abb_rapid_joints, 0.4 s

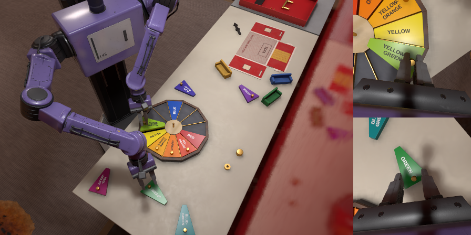R joints 101 31 60 79 62 64 48, 666 -197 74, 43 -8 -90, -17 -99 0, 38. L joints 134 -11 44 115 79 32 89, 414 -55 69, 36 -16 -92, -40 -91 0, 12. Torso joints 713. Base. Camera 979 -298 1029, -43 33 -84, 60 80 0
T_ROB_R: MoveAbsJ [100.5,31.0,59.9,79.4,61.8,64.1,48.0], vmax, fine, tool0;
T_ROB_R: g_MoveTo 38.5;
T_ROB_L: MoveAbsJ [134.4,-10.6,43.8,114.5,79.4,32.3,88.6], vmax, fine, tool0;
T_ROB_L: g_MoveTo 12.2;
Set_torso [712.7];
Set_base [0.0,0.0,0.0];

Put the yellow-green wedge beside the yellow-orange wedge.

T_ROB_L: MoveAbsJ [134.0,-11.4,43.5,114.3,77.2,31.9,91.3], vmax, fine, tool0;
T_ROB_L: g_MoveTo 0.0;
